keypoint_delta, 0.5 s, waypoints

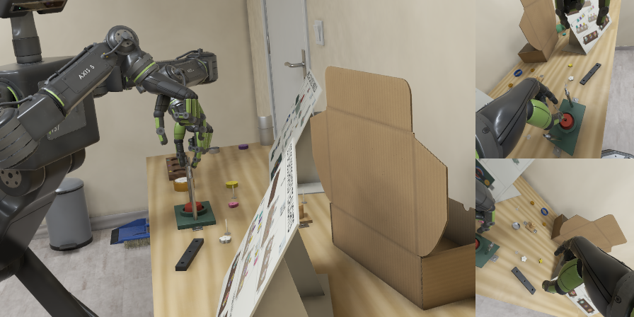R -143 283 1299, 1 98 -18, 100 1 7, 41, tips 15 9 125, 15 85 125, 6 44 74, -10 40 66, -21 39 59. L -156 386 1481, -17 95 -25, -80 1 60, 10, tips 15 -29 125, 16 -65 125, 6 -44 69, -10 -41 62, -22 -41 56. Base. Camera 525, -3 25 97, 99 10 0

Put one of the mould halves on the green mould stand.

R500500499495500500504500501t500500500i500500500m500500500r500500500l500500500 L499491501496499501503499496t500503500i500498500m500500503r500501504l500500501 B500500500
